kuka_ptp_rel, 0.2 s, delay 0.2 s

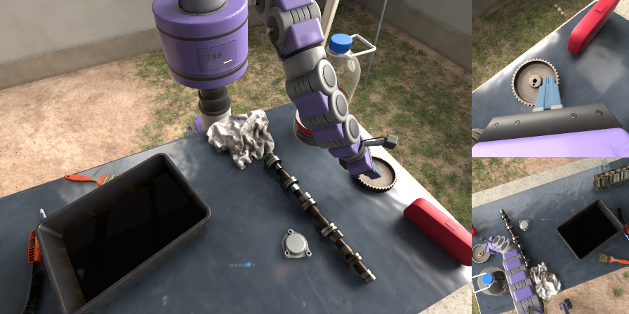R joints -16 29 6 12 62 13 74, 750 248 72, 33 59 -74, 88 -48 0, 0. Torso joints 174. Base. Camera 979 -230 693, -56 19 -80, 37 93 -4

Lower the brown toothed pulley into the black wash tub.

PTP_REL {A1 0.38, A2 0.17, A3 -0.98, A4 -0.72, A5 -2.77, A6 1.21, A7 0.66}
GRIP(57.3)
